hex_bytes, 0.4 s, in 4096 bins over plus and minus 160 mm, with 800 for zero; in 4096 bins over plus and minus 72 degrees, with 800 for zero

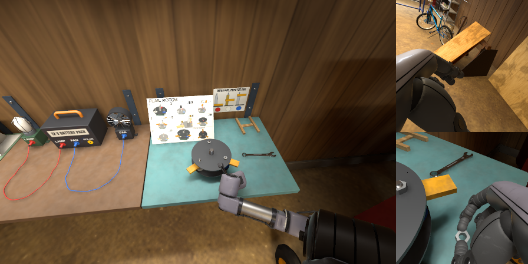R 163 771 438, -26 88 39, 92 11 36, 5, tips 15 31 108, 22 58 110, 5 44 63, -12 42 56, -28 39 51. L -563 331 -273, -82 57 3, 3 0 100, 96, tips 15 12 123, 26 -105 124, 5 -106 125, -16 -106 122, -40 -102 103. Base. Head -58 45. Camera 853, 0 71 71, 100 0 0

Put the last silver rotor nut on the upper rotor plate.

9FF73854687A6F270EFFF800800800800800800800800800800800800800800800800800800800800800000800800800800800800800800800800800800800800800800800800800800
